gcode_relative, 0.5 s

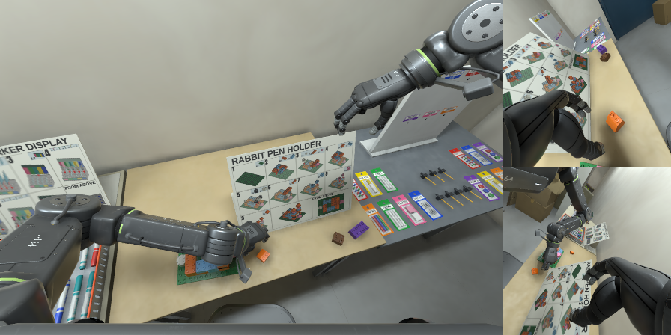R 449 -219 422, 0 0 -100, 6 100 0, 51, tips 13 8 105, 20 71 105, 6 71 105, -8 34 55, -18 33 50. L 319 -10 87, -2 3 -100, -66 75 4, 52, tips 13 -7 104, 20 -71 105, 5 -71 105, -8 -34 55, -18 -32 50. Base. Head 0 52. Camera 129 -1 700, 62 0 -79, 0 -100 0

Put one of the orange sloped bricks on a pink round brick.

T1 G91 G1 X-0.2 Y-0.5 Z0.0 A0.0 B0.0 C0.0 S51.5
T2 G91 G1 X-2.9 Y-16.6 Z-29.3 A-0.4 B-0.1 C4.5 S51.9
